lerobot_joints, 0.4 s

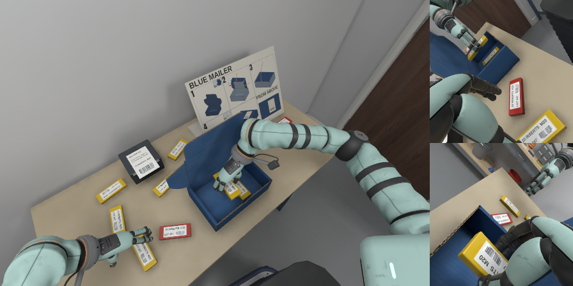R joints 81 40 -53 99 123 -85 -2, 451 14 110, 0 0 -100, -14 99 0, 35, tips 13 11 105, 18 58 105, 3 59 106. L joints 30 98 -17 114 150 -77 -32, 399 318 120, -1 0 -100, -22 98 0, 81, tips 13 10 103, 18 -89 104, 3 -90 105. Torso joints 217. Base. Camera 225 163 695, 54 -26 -80, -44 -90 -1
{"right_j1.pos": 80.7, "right_j2.pos": 40.1, "right_j3.pos": -53.0, "right_j4.pos": 99.1, "right_j5.pos": 123.2, "right_j6.pos": -85.2, "right_j7.pos": -1.8, "right_grip.pos": 43, "right_thumb_x.pos": 12.8, "right_thumb_y.pos": 11.2, "right_thumb_z.pos": 104.5, "right_index_x.pos": 18.1, "right_index_y.pos": 58.4, "right_index_z.pos": 105.1, "right_middle_x.pos": 3.3, "right_middle_y.pos": 58.9, "right_middle_z.pos": 105.8, "left_j1.pos": 30.1, "left_j2.pos": 98.3, "left_j3.pos": -16.9, "left_j4.pos": 114.2, "left_j5.pos": 150.0, "left_j6.pos": -77.2, "left_j7.pos": -32.0, "left_grip.pos": 100, "left_thumb_x.pos": 12.7, "left_thumb_y.pos": 10.4, "left_thumb_z.pos": 103.3, "left_index_x.pos": 17.8, "left_index_y.pos": -89.0, "left_index_z.pos": 104.3, "left_middle_x.pos": 3.4, "left_middle_y.pos": -89.5, "left_middle_z.pos": 105.3, "t1.pos": 217.2, "forward.pos": 0.0, "left.pos": 0.0, "turn_left.pos": 0.0}

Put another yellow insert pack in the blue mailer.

{"right_j1.pos": 72.5, "right_j2.pos": 33.7, "right_j3.pos": -55.9, "right_j4.pos": 95.3, "right_j5.pos": 114.5, "right_j6.pos": -81.2, "right_j7.pos": -11.1, "right_grip.pos": 25, "right_thumb_x.pos": 13.7, "right_thumb_y.pos": 30.1, "right_thumb_z.pos": 101.5, "right_index_x.pos": 17.6, "right_index_y.pos": 47.9, "right_index_z.pos": 102.2, "right_middle_x.pos": 3.5, "right_middle_y.pos": 51.4, "right_middle_z.pos": 103.6, "left_j1.pos": 30.0, "left_j2.pos": 98.4, "left_j3.pos": -16.7, "left_j4.pos": 114.3, "left_j5.pos": 150.1, "left_j6.pos": -77.1, "left_j7.pos": -32.2, "left_grip.pos": 100, "left_thumb_x.pos": 12.7, "left_thumb_y.pos": 10.3, "left_thumb_z.pos": 103.3, "left_index_x.pos": 17.8, "left_index_y.pos": -89.0, "left_index_z.pos": 104.3, "left_middle_x.pos": 3.4, "left_middle_y.pos": -89.5, "left_middle_z.pos": 105.3, "t1.pos": 217.1, "forward.pos": 0.0, "left.pos": 0.1, "turn_left.pos": 0.0}
